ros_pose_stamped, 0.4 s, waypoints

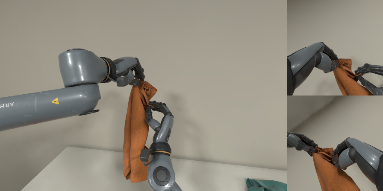R 611 -41 1310, 79 50 35, 29 -81 51, 0, tips 17 45 119, 24 57 123, 6 59 122, -14 59 121. L 621 -1 1401, 59 -37 -71, -62 36 -70, 0, tips 17 -44 121, 24 -58 125, 6 -57 124, -13 -50 121. Base. Head -2 17. Camera 144 -3 1498, 96 -3 -29, -3 -100 0
right_pose: {position: {x: 0.6115, y: -0.0414, z: 1.3105}, orientation: {x: 0.478, y: 0.309, z: 0.822, w: 0.005}}
right_gripper: {position: 0.0000}
right_thumb: {thumb_x: 0.0168, thumb_y: 0.0451, thumb_z: 0.1187}
right_index: {index_x: 0.0245, index_y: 0.0574, index_z: 0.1227}
right_middle: {middle_x: 0.0056, middle_y: 0.0586, middle_z: 0.1221}
right_ring: {ring_x: -0.0137, ring_y: 0.0594, ring_z: 0.1212}
left_pose: {position: {x: 0.6213, y: -0.0013, z: 1.4007}, orientation: {x: -0.459, y: 0.804, z: -0.333, w: 0.178}}
left_gripper: {position: 0.0000}
left_thumb: {thumb_x: 0.0170, thumb_y: -0.0442, thumb_z: 0.1210}
left_index: {index_x: 0.0245, index_y: -0.0583, index_z: 0.1253}
left_middle: {middle_x: 0.0056, middle_y: -0.0567, middle_z: 0.1243}
left_ring: {ring_x: -0.0129, ring_y: -0.0504, ring_z: 0.1209}
base: {forward: 0.0000, left: 0.0000, turn_left: 0.000}
head: {pan: -0.034, tilt: 0.298}

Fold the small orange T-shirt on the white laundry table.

right_pose: {position: {x: 0.6109, y: -0.0395, z: 1.3095}, orientation: {x: 0.478, y: 0.305, z: 0.824, w: 0.003}}
right_thumb: {thumb_x: 0.0206, thumb_y: 0.0649, thumb_z: 0.1094}
right_index: {index_x: 0.0235, index_y: 0.0416, index_z: 0.1170}
right_middle: {middle_x: 0.0056, middle_y: 0.0516, middle_z: 0.1204}
right_ring: {ring_x: -0.0136, ring_y: 0.0555, ring_z: 0.1212}
left_pose: {position: {x: 0.6209, y: -0.0013, z: 1.4010}, orientation: {x: -0.459, y: 0.804, z: -0.333, w: 0.179}}
left_thumb: {thumb_x: 0.0216, thumb_y: -0.0699, thumb_z: 0.1072}
left_index: {index_x: 0.0225, index_y: -0.0368, index_z: 0.1158}
left_middle: {middle_x: 0.0056, middle_y: -0.0472, middle_z: 0.1198}
left_ring: {ring_x: -0.0130, ring_y: -0.0503, ring_z: 0.1209}
